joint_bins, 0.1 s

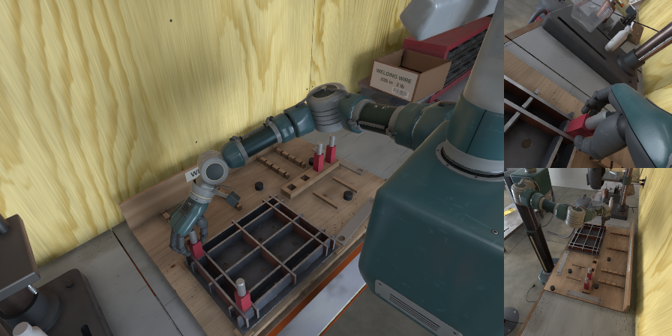R joints 80 14 -102 79 99 -40 -29, 522 150 101, 0 0 -100, 7 100 0, 36, tips 15 21 124, 24 71 125, 7 72 125, -10 42 60, -22 41 54. Torso joints 794. Base. Camera 25 371 749, 58 -53 -62, -70 -71 -6

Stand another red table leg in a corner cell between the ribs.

130 129 129 130 128 126 130 120 128 124 128 128 132 128 128 132 128 128 127 130 128 128 128 128 128 128 128
